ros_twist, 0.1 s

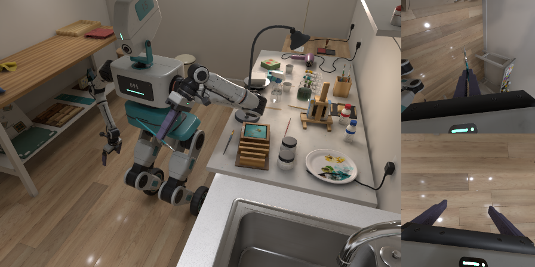R 49 -427 345, 0 -34 -94, -100 0 0, 128. L 392 320 1028, 58 -30 -76, 81 9 58, 6. Base. Camera 1036 854 1651, -69 -40 -60, -48 88 -2

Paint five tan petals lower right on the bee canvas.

right_twist: {linear: {x: 0.000, y: 0.000, z: 0.000}, angular: {x: 0.00, y: 0.00, z: 0.00}}
right_gripper: {position: 0.128}
left_twist: {linear: {x: -0.090, y: 0.218, z: -0.002}, angular: {x: -0.06, y: -0.35, z: 0.16}}
left_gripper: {position: 0.000}
cmd_vel: {linear: {x: 0.000, y: 0.000}, angular: {z: 0.00}}
